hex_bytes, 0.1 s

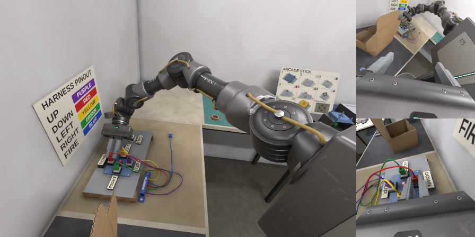R -209 519 429, -6 50 -86, -100 0 7, 15. L 138 236 -168, -19 44 88, 89 -30 34, 110. Base. Camera 1418, 6 60 80, 100 -10 0

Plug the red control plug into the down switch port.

7F7801809800800800BAC800800800800800800000800800800
